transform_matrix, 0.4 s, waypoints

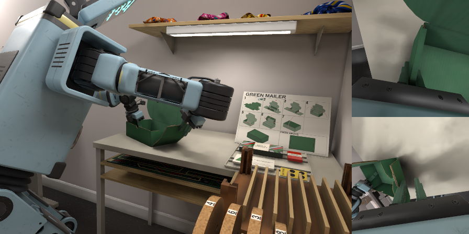R 507 -204 92, 8 56 -83, -10 -82 -56, 22. L 540 149 22, 38 -3 -92, -11 -99 -1, 9. Base. Camera -254 -874 335, 72 68 -17, 69 -72 5
right matrix: 0.992 -0.101 0.075 0.507 -0.126 -0.821 0.558 -0.204 0.005 -0.563 -0.827 0.092; gripper: 0.022
left matrix: 0.919 -0.107 0.380 0.540 -0.101 -0.994 -0.035 0.149 0.381 -0.007 -0.924 0.022; gripper: 0.009
base: 0.000 0.000 0.000

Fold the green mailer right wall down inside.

right matrix: 0.993 -0.114 0.037 0.517 -0.120 -0.933 0.341 -0.126 -0.004 -0.343 -0.939 0.122; gripper: 0.070
left matrix: 0.916 -0.108 0.387 0.541 -0.102 -0.994 -0.038 0.147 0.389 -0.005 -0.921 0.022; gripper: 0.007
